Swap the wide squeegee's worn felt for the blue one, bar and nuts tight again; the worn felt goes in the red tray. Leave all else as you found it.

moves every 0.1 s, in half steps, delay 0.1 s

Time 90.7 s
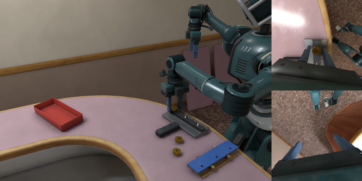C527 R573605565500600500496500400110e597561634 L535638475500600500600500504040e572591410

L500500500500612500500e499496502
L499500498498610501500
L500500500501610502500
L500500500500610500500
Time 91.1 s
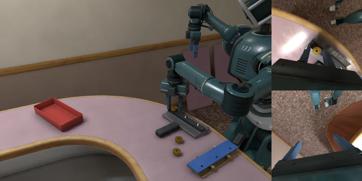C527 R573605565500600500496500400110e597561635 L535638475500600500577500436040e572591410

L500500500500610500500
L500500500500610500500
L500500500498608501500
L500500500498598501500e502496499
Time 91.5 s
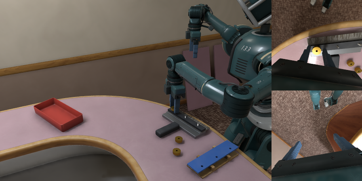C527 R573605565500600500496500400110e597561635 L535638475500600500493500400040e572592410

L500500500500580500484
L500498500500546500500
L500500500
hold
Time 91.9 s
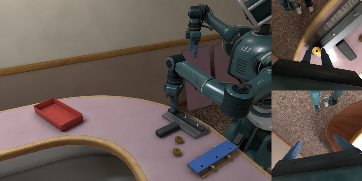C527 R573605565500600500496500400110e597561634 L535637475500600500456500410028e572591410

hold
L500500500500500500496
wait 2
L500500500500450500500
L500500500500400500500
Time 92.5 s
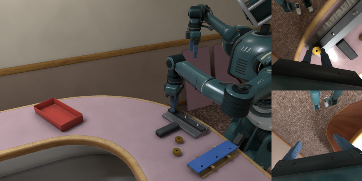C527 R573605565500600500496500400110e597561634 L535637475500600500471500404027e572591410

L500500500502384499500
L500500500502382499500
L500500500500382500500e499492502
L500500500500382500500
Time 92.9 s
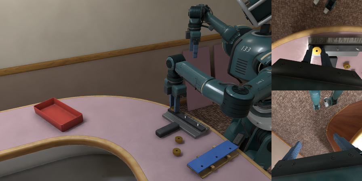C527 R573605565500600500496500400110e597561635 L535637475500600500565500424027e572591410

L500500500502382499500
L500500500502382499500
L500500500500382500500
Re502500499 L500500500500384500500e500492500
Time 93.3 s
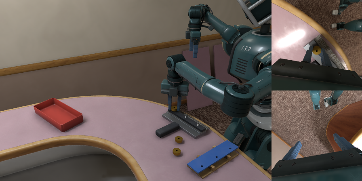C527 R573605565500600500496500400110e597561635 L535637475500600500600500492027e572591410

L500500500500384500500
L500500500502382499500
L500500500502382499500
L500500500499382498500
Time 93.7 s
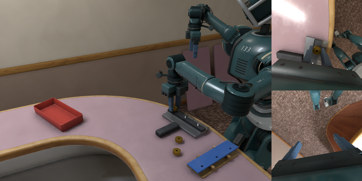C527 R573605565500600500496500400110e598561634 L535637475500600500560500580027e572590410

L500500500499382498500
L500500500500382500500e500494500
L500500500500382500500
L500500500502384499500
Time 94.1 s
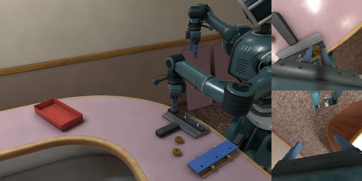C527 R573605565500600500496500400110e598560635 L535637475500600500486500599027e572589410

L500500500502384499500
L500500500500382500500e503492497
L500500500500382500500
L500500500500386500500
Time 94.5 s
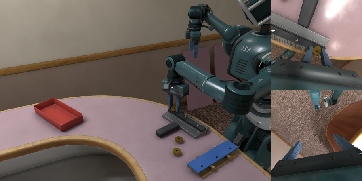C527 R573605565500600500496500400110e598562634 L535637475500600500409500542027e572588410

L500500500500406500500
L500500500500430500500
L500502500502454499500
L500502500502474499513
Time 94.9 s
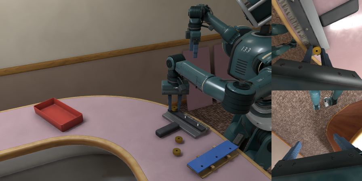C527 R573605565500600500496500400110e598561634 L535637475500600501400500496028e572588410

L500502500500488500500
L500500500
hold
L500498500500506500500
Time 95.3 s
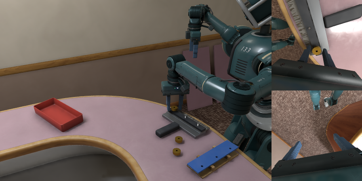C527 R573605565500600500496500400110e598561634 L535637475500600500400500493040e572588410

L500500500500532500500
L500500500500564500500
L500500500500590500500e500498500
L500500500500604500500
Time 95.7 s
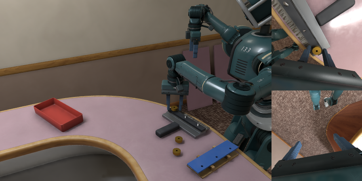C527 R573605565500600500496500400110e598561634 L535637475500600501407500536040e572588410

L500500500500608500500
L500502500500610500500
L500500500501612502500
L500500500499610502500e500500500
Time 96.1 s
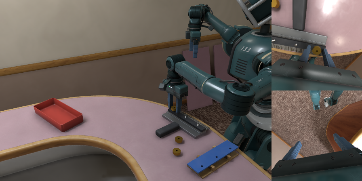C527 R573605565500600500496500400110e598561634 L535637475500600501474499597040e572590410

L500500500498610501500
L500500500500610500500
L500500500500610500500
L499500498500612500500e500500500
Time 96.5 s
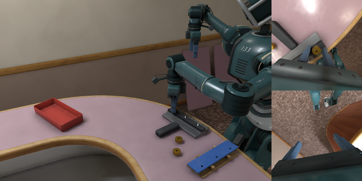C527 R573605565500600500496500400110e598561634 L535637475501600500555500584040e572590410

L500500500500612500500
L500500500501610502500
L500500500501610502500
L500500500500610500500e499496502
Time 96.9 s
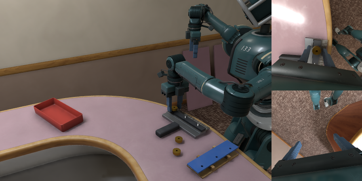C527 R573605565500600500496500400110e598561634 L535637475500600500599500514040e572591410

L500500500498610501500
L500500500501610502500
L500500500500612500500
L500500500500610500500
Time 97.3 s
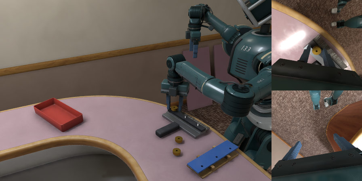C527 R573605565500600500496500400110e598561635 L535637475500600500576500435040e572591410

L500500500500610500500
L500500500498610501500
L500500500498610501500e500498500
L500500500500608500500
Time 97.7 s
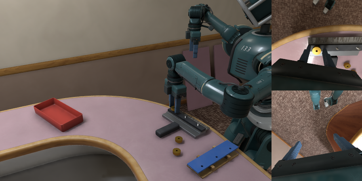C527 R573605565500600500496500400110e598561635 L535637475500600500503500400040e572591410

L500500500500596500500
L500500500500580500484
L500500500500546500500
L500500500500514500500
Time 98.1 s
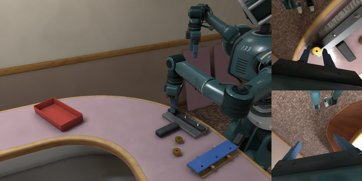C527 R573605565500600500496500400110e598561635 L535637475500600500457500410040e572592410

L500500500500502500500
hold
hold
hold
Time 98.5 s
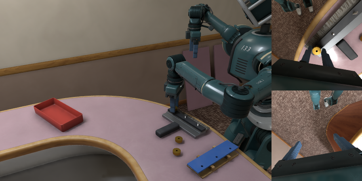C527 R573605565500600500496500400110e598561635 L535637475500600500457500410028e572592410

hold
hold
L500500500500500500495
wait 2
L500500500500450500500
Re502500499 L500500500500400500500e500492500
L500500500500384500500
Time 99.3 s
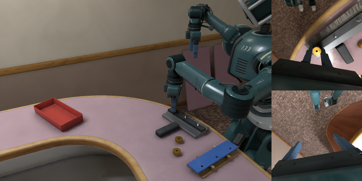C527 R573605565500600500496500400110e598561634 L535637475500600500492500400028e572591410

L500500500500384500500
L500500500500382500500
L500500500502382499500
L500500500502384499500
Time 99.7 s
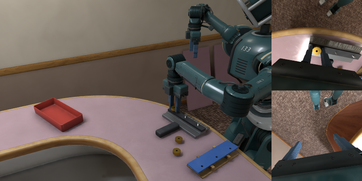C527 R573605565500600500496500400110e598561634 L535637475500600500580500440028e572591410

L500500500500382500500e499492502
L500500500500382500500
L500500500502384499500
L500500500502384499500
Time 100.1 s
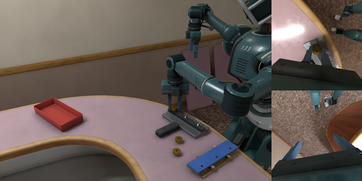C527 R573605565500600500496500400110e598560635 L535637475500600500597500524027e572590410

L500500500500382500500
L500500500499382498500e499492502
Re498508501 L500500500499382498500
L500500500500382500500
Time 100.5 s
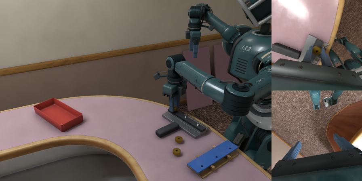C527 R573605565500600500496500400110e598561635 L535637475500600500551500586027e572589410

L500500500500382500500
L500500500502384499500e503490497
L500500500502382499500
L500500500502382499500
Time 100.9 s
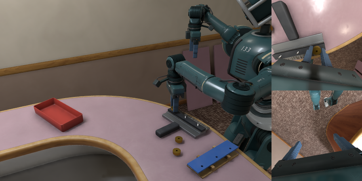C527 R573605565500600500496500400110e598562634 L535637475500600500465500594027e572588410

L500500500502382499500
L500500500502382499500
L500500500500388500500
L500500500500408500500
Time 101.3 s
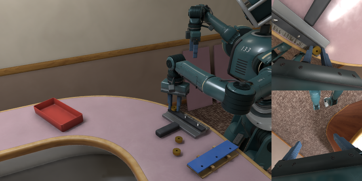C527 R573605565500600500496500400110e598561634 L535637475500600500403500524027e572588410

L500500500502430499500
L500500500502454499500
L500500500500472500513
L500500500500486500500
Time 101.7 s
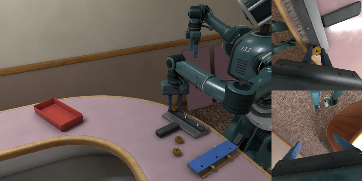C527 R573605565500600500496500400110e597561634 L535637475500600500400500493032e572588410

hold
hold
L500500500500506500500
L500500500500534500500
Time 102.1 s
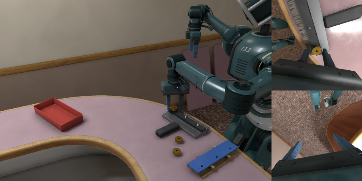C527 R573605565500600500496500400110e597561634 L535637475500600501400500494040e572588410

L500500500500564500500e500498500
L500500500500588500500
L500500500500604500500
L500500500498610501500
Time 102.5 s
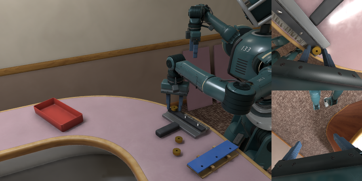C527 R573605565500600500496500400110e597561634 L535637475501600501422500562040e572589410

L500500500499610502500
L500500500500610500500e500500500
L500500500500612500500
L500500500500610500500
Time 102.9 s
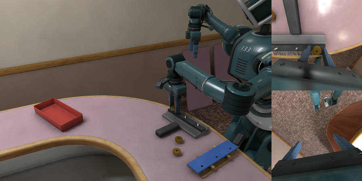C527 R573605565500600500496500400110e597561634 L535637475500600500495500600040e572589410

L500500500500610500500
L500500500500610500500e500498500
L500500500501610502500
L500500500501610502500
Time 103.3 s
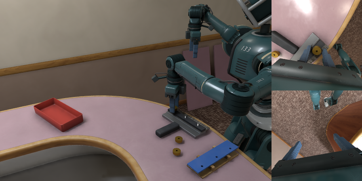C527 R573605565500600500496500400110e597561634 L535637475501600500563499577040e572590410

L500500500500612500500
L500500500498612501500
L500500500501610502500
L500500500500610500500e500498500
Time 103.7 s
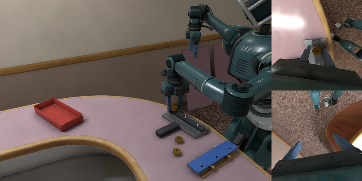C527 R573605565500600500496500400110e597561634 L535637475500600500600500504040e572591410

L499500498498610501500
L500500500500610500500
L500500500500610500500
L500500500500612500500
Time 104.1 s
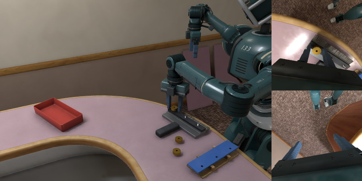C527 R573605565500600500496500400110e597561635 L535637475500600500570500428040e572591410

L500500500500612500500
Re502500499 L500500500500610500500e500496500
L500500500501608502500
L500498500501596502500
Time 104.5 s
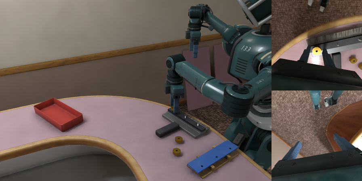C527 R573605565500600500496500400110e598561635 L535637475500600501484501401040e572591410

L500500500498578501484
L500500500498546501500
L500500500500516500500
L500500500
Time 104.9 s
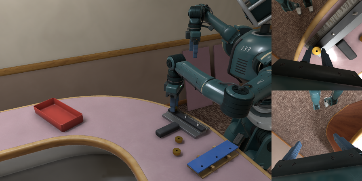C527 R573605565500600500496500400110e598561634 L535637475500600500456500410028e572591410

hold
hold
L500500500500450500495
L500500500500400500500
L500500500502384499500e502492499
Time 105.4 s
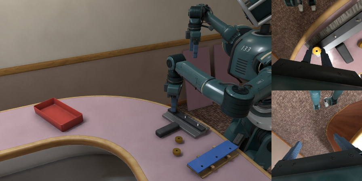C527 R573605565500600500496500400110e598561634 L535637475500600500503500400028e572591410

L500500500502382499500
L500500500502382499500
L500500500502384499500
L500500500502382499500
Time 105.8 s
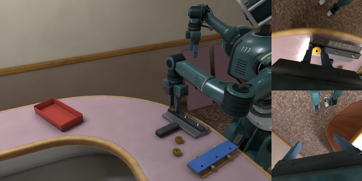C527 R573605565500600500496500400110e598561634 L535637475500600500580500440028e572591410

L500500500500382500500
L500500500500382500500
L500500500502382499500e500494500
L500500500502382499500
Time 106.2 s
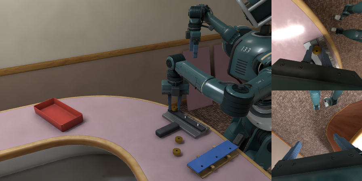C527 R573605565500600500496500400110e598561634 L535637475500600500597500525028e572590410

L500500500500384500500
L500500500499384498500
L500500500499382498500e499494502
L500500500502382499500
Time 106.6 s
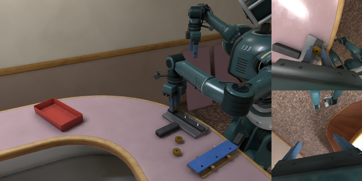C527 R573605565500600500496500400110e598561635 L535637475501600500541500591028e572589410

L500500500502382499500
L500500500500382500500
L500500500500384500500
L500500500500382500500e503492497
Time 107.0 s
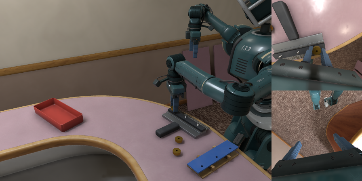C527 R573605565500600500496500400110e598561635 L535637475500600500465500594028e572589410

L500500500501382498500
L500500500501382498500
L500500500500386500500
L500500500500406500500
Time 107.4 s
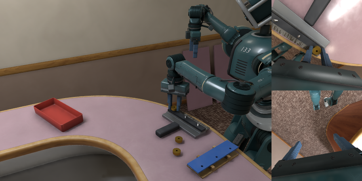C527 R573605565500600500496500400110e598562634 L535637475500600501403500524028e572588410

L500500500500430500500
L500500500500454500500
L500500500500472500512
hold
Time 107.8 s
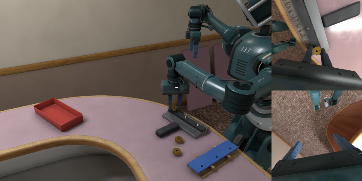C527 R573605565500600500496500400110e598562634 L535637475500600500400500494029e572588410

hold
L500500500500500500500
L500500500500504500500
L500500500500532500500
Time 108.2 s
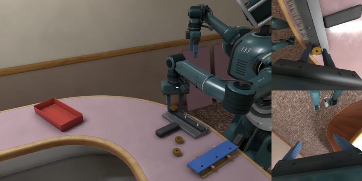C527 R573605565500600500496500400110e598562634 L535637475500600500400500494040e572588410

L500500500500566500500e500494500
L500500500500590500500
L500500500500602500500
L500502500500608500500
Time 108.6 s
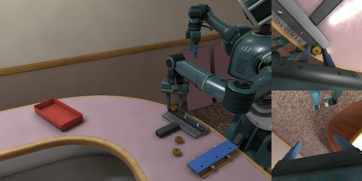C527 R573605565500600500496500400110e598561634 L535637475500600501422500562040e572588410

L500500500500612500500
L500500500501612502500
L500500500501610502500
L500500500498610501500e501498498
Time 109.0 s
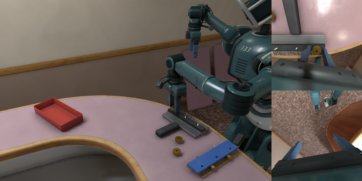C527 R573605565500600500496500400110e598561634 L535637475500600501484499599040e572590410

L500500500498610501500
L500500500500610500500
L500500500500610500500
L500500500500612500500
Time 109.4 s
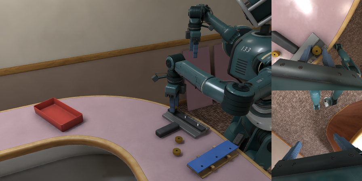C527 R573605565500600500496500400110e598561634 L535637475501600500563500578040e572590410

L500500500500612500500e500498500
L500500500501610502500
L500500500501610502500
L500500500500610500500
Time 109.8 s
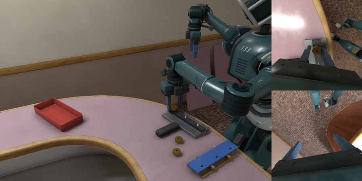C527 R573605565500600500496500400110e598561634 L535637475500600500600500504040e572590410

L500500500500610500500
L500500500500610500500
L500500500498612501500e500496500
L500500500498612501500
